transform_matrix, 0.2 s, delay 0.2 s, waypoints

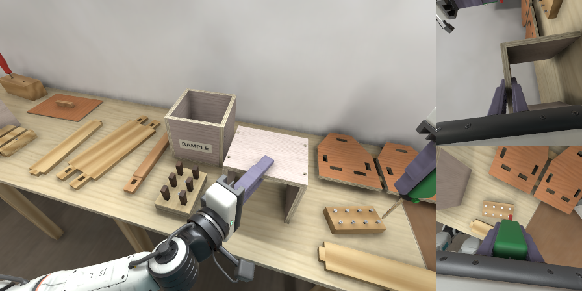R 391 -378 170, 0 0 -100, 0 -100 0, 42. L 455 -103 156, 76 -65 0, 0 0 -100, 12. Base. Head 0 43. Camera 152 0 498, 73 0 -68, 0 -100 0
right matrix: 1.000 0.000 0.004 0.391 0.000 -1.000 -0.001 -0.378 0.004 0.001 -1.000 0.170; gripper: 0.042
left matrix: -0.649 0.000 0.760 0.455 -0.760 0.000 -0.649 -0.103 0.000 -1.000 0.000 0.156; gripper: 0.012
base: 0.000 0.000 0.000
head: 0.001 0.751

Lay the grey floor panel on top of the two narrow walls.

right matrix: 1.000 0.000 0.011 0.392 0.000 -1.000 0.000 -0.378 0.011 0.000 -1.000 0.169; gripper: 0.032
left matrix: -0.643 -0.002 0.766 0.455 -0.766 0.003 -0.643 -0.102 -0.001 -1.000 -0.004 0.149; gripper: 0.000
base: 0.000 0.000 0.001
head: 0.003 0.751
